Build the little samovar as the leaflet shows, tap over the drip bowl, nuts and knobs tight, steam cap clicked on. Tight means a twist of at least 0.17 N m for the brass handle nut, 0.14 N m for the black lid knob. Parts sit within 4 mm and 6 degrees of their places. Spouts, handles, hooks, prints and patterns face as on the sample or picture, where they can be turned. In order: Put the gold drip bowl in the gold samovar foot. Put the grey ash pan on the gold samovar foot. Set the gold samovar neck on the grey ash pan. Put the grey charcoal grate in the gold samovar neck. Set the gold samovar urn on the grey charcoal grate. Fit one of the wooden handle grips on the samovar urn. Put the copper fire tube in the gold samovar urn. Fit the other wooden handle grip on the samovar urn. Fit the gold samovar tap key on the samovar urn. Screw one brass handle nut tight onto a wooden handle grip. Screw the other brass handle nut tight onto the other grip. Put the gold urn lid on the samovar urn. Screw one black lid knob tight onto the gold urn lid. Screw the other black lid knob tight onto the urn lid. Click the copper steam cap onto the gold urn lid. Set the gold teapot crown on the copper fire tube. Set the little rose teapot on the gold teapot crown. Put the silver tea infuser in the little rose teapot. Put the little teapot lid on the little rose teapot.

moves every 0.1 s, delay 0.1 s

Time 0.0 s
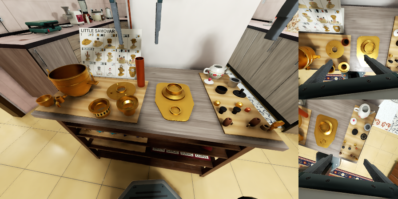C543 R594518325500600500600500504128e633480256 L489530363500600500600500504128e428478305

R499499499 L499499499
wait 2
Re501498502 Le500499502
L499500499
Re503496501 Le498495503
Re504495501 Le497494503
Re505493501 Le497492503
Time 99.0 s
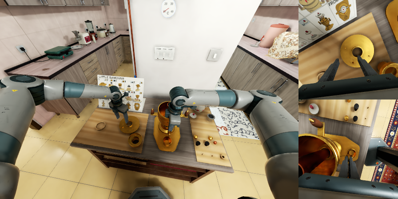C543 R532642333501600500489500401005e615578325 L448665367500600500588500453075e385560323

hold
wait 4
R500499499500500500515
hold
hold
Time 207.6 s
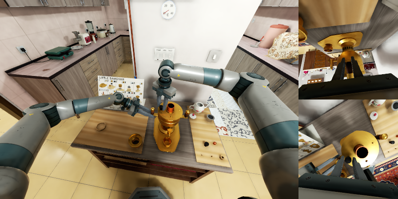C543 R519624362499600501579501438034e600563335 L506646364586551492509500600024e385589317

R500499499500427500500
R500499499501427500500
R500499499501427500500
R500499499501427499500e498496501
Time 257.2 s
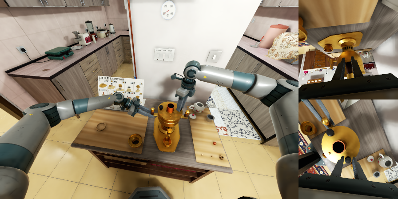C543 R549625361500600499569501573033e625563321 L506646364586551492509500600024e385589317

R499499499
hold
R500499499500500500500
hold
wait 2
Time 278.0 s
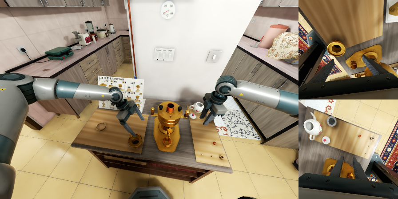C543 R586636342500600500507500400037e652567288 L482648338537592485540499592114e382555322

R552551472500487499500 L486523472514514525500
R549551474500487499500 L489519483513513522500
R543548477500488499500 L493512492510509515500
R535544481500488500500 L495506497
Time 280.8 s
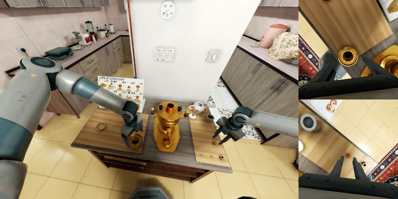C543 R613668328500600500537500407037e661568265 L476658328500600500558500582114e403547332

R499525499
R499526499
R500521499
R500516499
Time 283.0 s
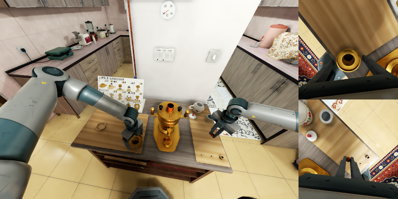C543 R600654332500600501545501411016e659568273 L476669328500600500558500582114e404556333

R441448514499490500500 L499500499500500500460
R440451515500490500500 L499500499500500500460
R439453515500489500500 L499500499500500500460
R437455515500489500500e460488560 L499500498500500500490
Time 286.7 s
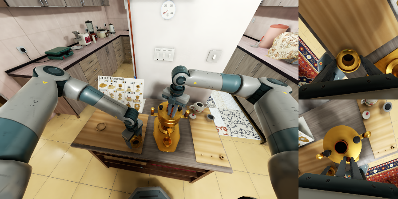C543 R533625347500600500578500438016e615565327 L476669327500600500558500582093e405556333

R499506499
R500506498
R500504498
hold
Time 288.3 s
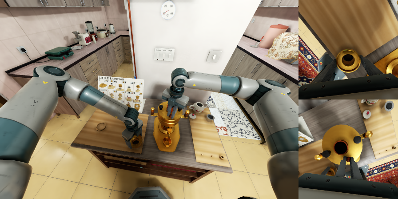C543 R533628348500600500578500438016e615567328 L476669327500600500558500582093e405556333

R500513499
hold
hold
hold
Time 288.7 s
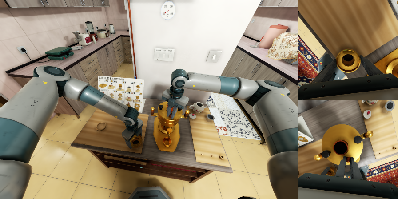C543 R533629348500600501579500438016e615567328 L476670328500600500558500582093e405556333

R500506499
R500503499
R500500499
R500498499
R500497498
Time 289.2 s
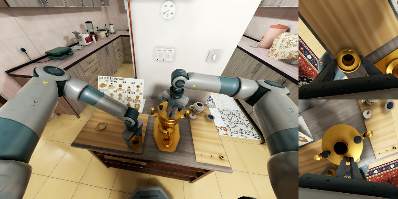C543 R533629348500600500578500438016e615567328 L476669328500600500558500582093e405556333

hold
hold
hold
hold
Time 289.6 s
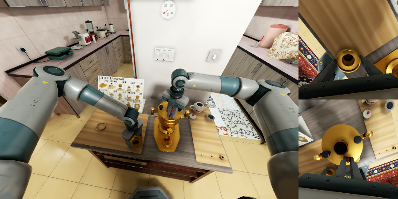C543 R533628347500600500578500438016e615567327 L476669327500600500558500582093e405555333

R499499499500500500513
hold
R499500499
hold
R500500499
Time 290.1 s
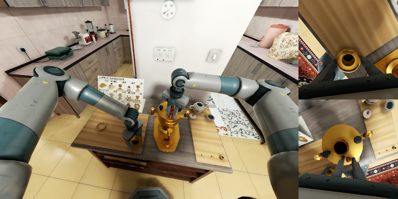C543 R533628347500600500578500438029e615567327 L476669327500600500558500582093e405556333

hold
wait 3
R500485499500501500500
R500471499500503500500 L499497499
R504461502501510500500 L499485499
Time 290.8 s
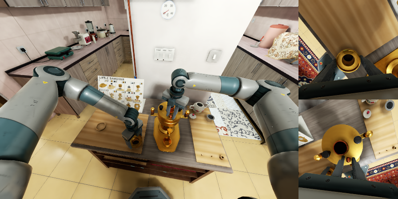C543 R533628347500600500578500438029e615567327 L476669327500600500558500582093e405556333

R510460507500517500540 L500470500500501500500
R525469517500522500540 L505450502501504500500
R539480528500526500540 L511436505500506500500e503452497
R553494538500529500540 L519428509500508500500e508445496
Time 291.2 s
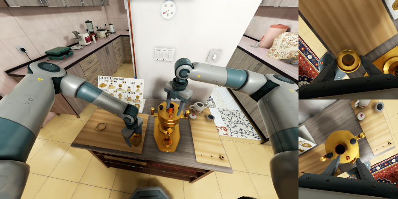C543 R536616349500600500568500427069e617560326 L477662328500600500559500581093e405550332

R561506544500530500530 L527426514500509500500
R565516546500531500500 L533428518500510500500
R565521547501532500500 L538430521500511500500
R564525547501533499500e518509484 L542434524500512500500
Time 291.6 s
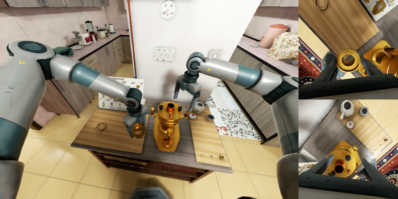C543 R553616363499600499542500409119e626560320 L484639332500600500566500575093e408533331

R563528546501534499500e513508488 L546437526500512500500
R563531545501534499500 L550441528500512500500
R562534545501534499500 L552445530500512500500
R561535545501534499500 L555448532501512500500e550485502
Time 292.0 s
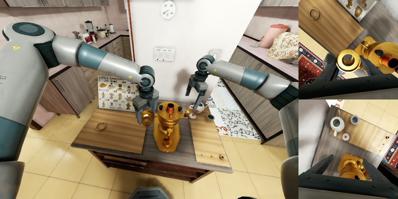C543 R573625378499600499506499400119e631563315 L498619340499600500575501566093e418523331

R560538544501534499500 L557453533501512499500e554489502
R558539544501533499500 L559459534501511499500
R556541542501532499500 L559467534501511499500
R550540537502530499500 L553481530501510499500
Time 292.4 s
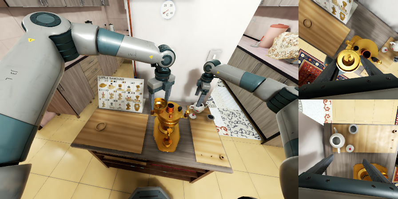C543 R593637392499600499469499405119e630567315 L516604351499600500583501555093e435519331

R543537531502529499500 L544495525501510499500
R531532523501526499500 L530508517501509500500
R520525515501524499500 L517515509501507500500
R509517508501517499500 L507513504501505500500
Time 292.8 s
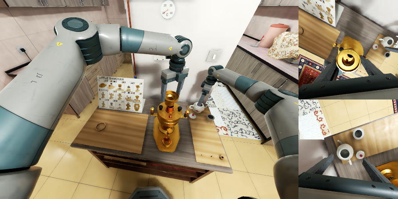C543 R608649403499600499440499420119e623573319 L531600360500600500589500546093e451522332

hold
hold
L499500498
hold
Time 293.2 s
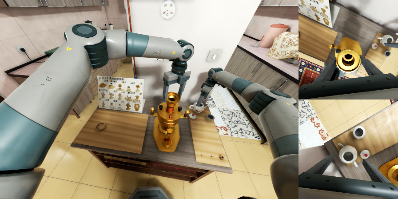C543 R610654405499600500429500430119e621575321 L533604361500600501591500542093e454525332

hold
L499500499
L499502499
L499504499
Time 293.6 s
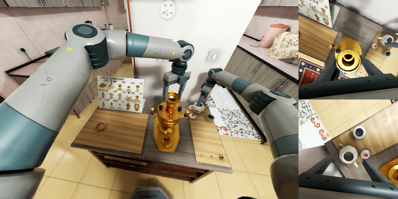C543 R610654406500600500429500430119e621575321 L533604361500600501591500542093e454525332

L499505498
L499505498
L499506498500500499500
L499506499
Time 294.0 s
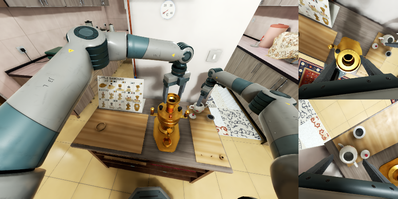C543 R610654406500600500429500430119e621575321 L534606361500600501591500542093e454526333

L498506499
L498505499
L499506498
L499506498
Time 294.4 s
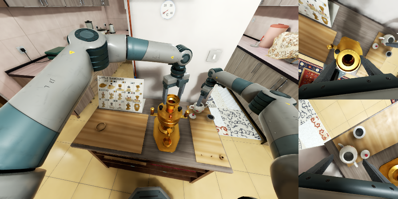C543 R610654406500600500429500430119e621575321 L533609361500600500591500542093e453527333

L499506498
L499505498
L499505498
L499505499
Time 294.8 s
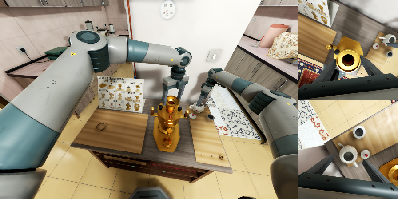C543 R610654406500600500429500430119e621575321 L533611361500600500591500542093e453529334

L499506499
L499506499
L499506498
L499506498
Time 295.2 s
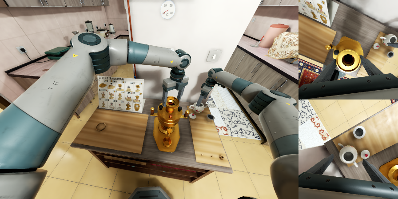C543 R610654406500600500429500430119e621575321 L534613361500600500591500542093e453530334

L499506498
L499506499
L499505499
L499504499
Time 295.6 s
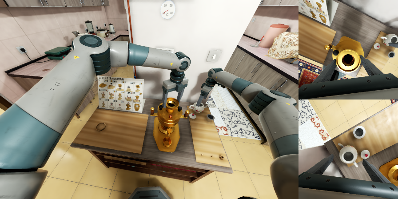C543 R610654406500600500429500430119e621575321 L534616361500600500591500542093e454532334

hold
L499498498
hold
hold
hold
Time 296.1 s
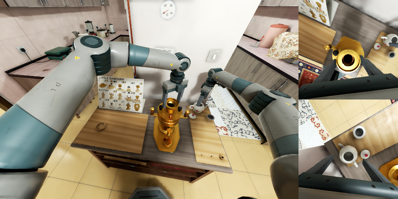C543 R610654406500600500429500430119e621575321 L534616361500600500591500542093e454532334

hold
hold
L498499499500500500515
hold
hold
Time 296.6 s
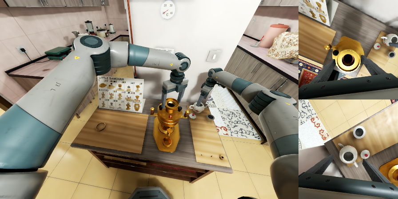C543 R610654406500600500429500430119e621575321 L534616361500600500591500542108e454532334

hold
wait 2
R499510498 L498486498
R499522497 L496474498
R499533497 L486464496
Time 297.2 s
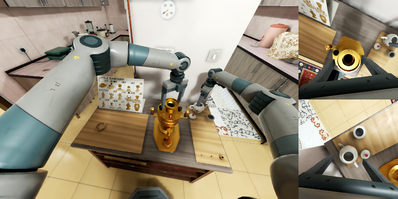C543 R610655406500600500429500430119e621575321 L533615361500600500591500542108e453532334

R498538497 L472464492
R498538499 L453469487
R498536498 L437477484
R499529499 L427486481499500500500e430485494
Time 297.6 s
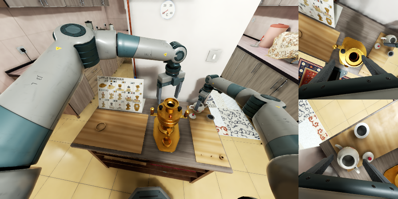C543 R610668405499600500429500430119e618581321 L524604359500600501591500542108e445525333

R499521498 L422493480
R499512498 L421499479
L420504478
L421508478e427504482
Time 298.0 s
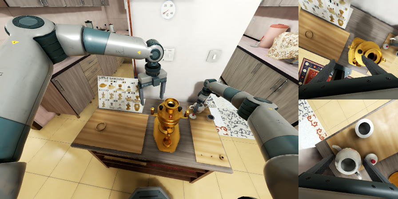C543 R611675405500600500429500430119e615585322 L500602354501600501591499542108e422520330

R499499499500500499460 L423510479e429505478
R499498499500500499460 L430511481
R499498499500500500460 L439511483
R499498499500500500490 L453511487
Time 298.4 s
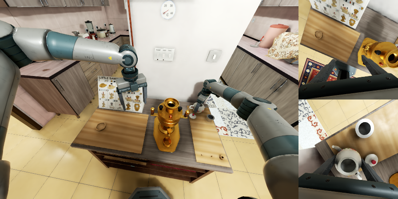C543 R611675405500600500429500430094e615585322 L477605348501600500591499542108e399521324

R499498499500500500490 L465510490
R499498499500500500490 L479507493
hold
hold
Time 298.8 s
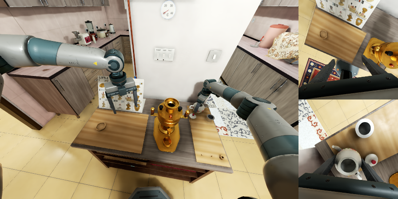C543 R611675405500600500429500430094e615585323 L466608345500600500591500542108e387524319

hold
hold
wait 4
R498497498
hold
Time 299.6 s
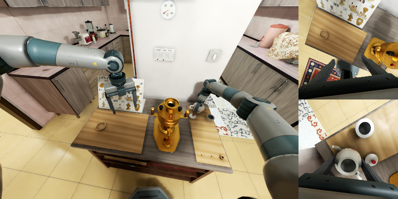C543 R611675406500600500429500430094e615585323 L466608345500600500591500542108e386524319

hold
hold
R499484498500498500500
R497470497500495500500
R489453493501485500500
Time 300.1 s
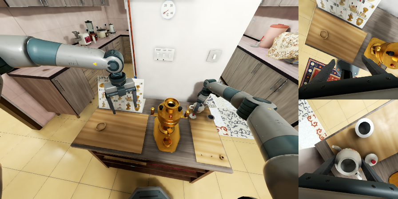C543 R610675405500600500429500430094e615585322 L466608345500600500591500542108e386524318

R481443487500475500500
R472438482500466500500
R466439478499462500500
R462440476499458500500
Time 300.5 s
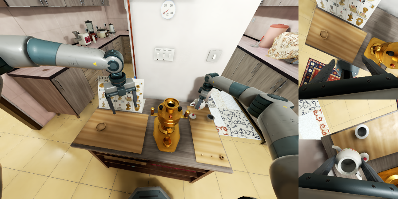C543 R606659403500600501446501416094e623577319 L466608345500600500591500542108e386524319

R459442475499456500500
R457443474499453500500
R456445474499451500500
R454446473499450500500
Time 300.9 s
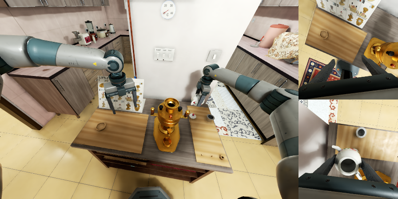C543 R594641396501600501490501400094e628569317 L466608345500600500591500542108e386524319

R453447472499449500500
R453449472499448500500
R452449471499447500500
R451451471499447500500
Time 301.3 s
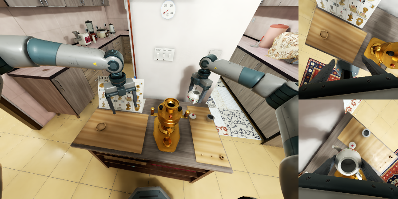C543 R580625387501600501544500410094e629562317 L466608345500600500591500542108e386524319

R449452470499447500500
R448454470499447500500
R447455469499448500500e480479515
R446459468499449500500e477476516
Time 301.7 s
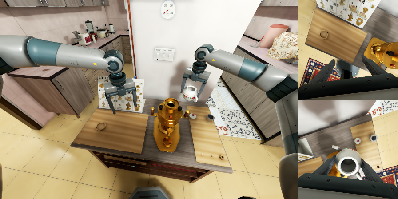C543 R565610379501600501586500450094e625556320 L466608345500600500591500542108e386524319

R445462467499451500500e476468515
R445470467499452500500e473472516
R447479468499454500500e473482516
R455495473499456500500e475494515
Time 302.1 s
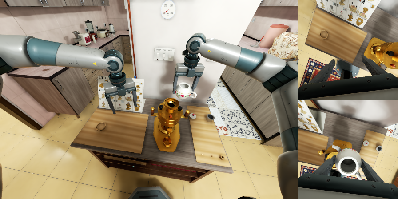C543 R548598369501600501600499503094e618547325 L466608345500600500591500542108e387524319

R465509479500459500500
R478518486500463501500
R489521492500469501500
R496516495500479500500
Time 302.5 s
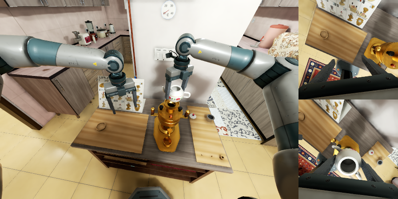C543 R535599362501600501588499548094e612546329 L466608345500600500591500542108e387524319

R499508498500489500500
R499502498
hold
hold
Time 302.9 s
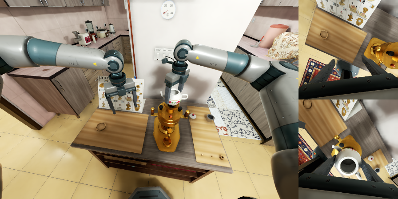C543 R534604361500600500577500563094e612549329 L466608345500600500591500542108e387524319

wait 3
R501499499
hold
hold
R500500499
R500501500
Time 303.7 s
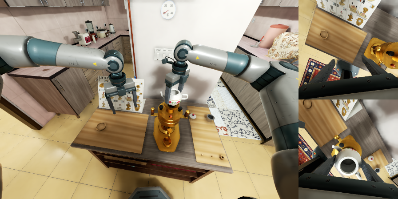C543 R534604361500600500577500563094e612550329 L466608345500600500591500542108e387524319

R499503501
R499504501
R499505501
R499506500
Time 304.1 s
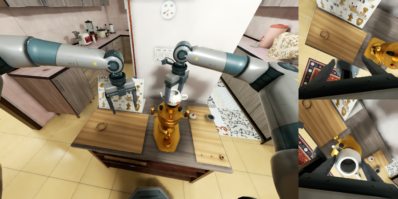C543 R534605362500600500577500563094e612550329 L466608345500600500591500542108e387524319

R500506499
R500506499
R500505499
R500505499
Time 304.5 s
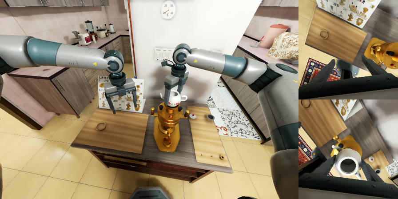C543 R534608362500600500577499563094e612552329 L466608345500600500591500542108e387524319

R500505498
R500506498
hold
R499502499
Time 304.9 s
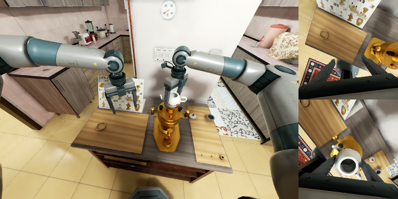C543 R534610362500600500577500563094e612553329 L466608345500600500591500542108e387524319

R500498499
hold
hold
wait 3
R499499499500501500520
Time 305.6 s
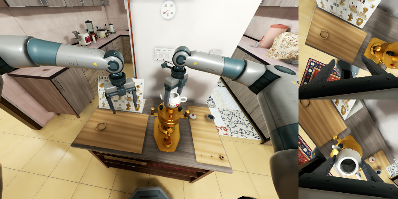C543 R534610362500600500577500563094e612553329 L466608345500600500591500542108e387524319

hold
hold
hold
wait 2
R500486498
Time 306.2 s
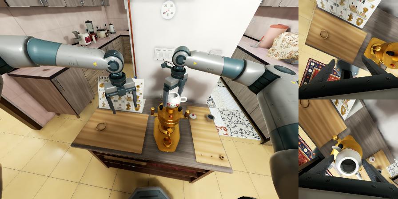C543 R534610362500600500578500563114e612553329 L466608345500600500591500542108e387524319

R500471498
R501453499
R503444499
R511446500500502500500e505463493
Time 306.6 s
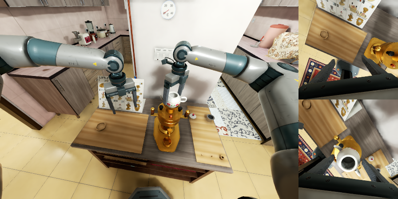C543 R534603362500600500578500563114e611550329 L466608345500600500591500542108e387524319

R523454502500505500466e513463487
R541469505500508500500e526475480
R556483508500509500500e534490476
R567498510500511500500e541504472
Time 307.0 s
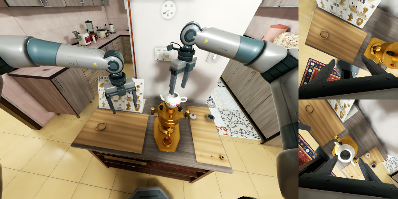C543 R540588363500600500581500559080e615539326 L466608345500600500591500542108e387524319

R572510512500511500500e543513470
R573521512500512500500e541519470
R572528511500512500500e538521470
R571534511500513499500e534522471
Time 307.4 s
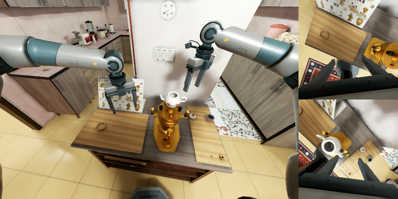C543 R562589367499600500587501549080e628541317 L466608345500600500591500542108e386524319

R568538511500513499500e530520472
R566542510501513499500
R564545510501513500500
R561548509501514500500
